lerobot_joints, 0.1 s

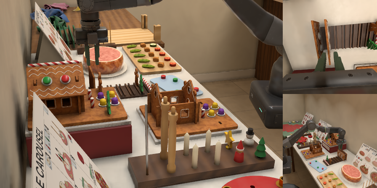R joints -5 62 34 0 84 78, 777 -5 145, 0 1 -100, -96 -28 0, 20. Torso joints 435. Base. Camera 562 1266 580, 3 -91 -40, -100 -3 0
{"j1.pos": -4.7, "j2.pos": 62.4, "j3.pos": 33.6, "j4.pos": 0.4, "j5.pos": 83.8, "j6.pos": 78.4, "grip.pos": 18, "t1.pos": 434.6, "forward.pos": 0.0, "left.pos": 0.0, "turn_left.pos": 0.0}

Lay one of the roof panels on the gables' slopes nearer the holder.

{"j1.pos": -4.6, "j2.pos": 62.9, "j3.pos": 33.0, "j4.pos": 0.3, "j5.pos": 83.6, "j6.pos": 78.3, "grip.pos": 18, "t1.pos": 434.7, "forward.pos": -0.2, "left.pos": -0.2, "turn_left.pos": 0.0}
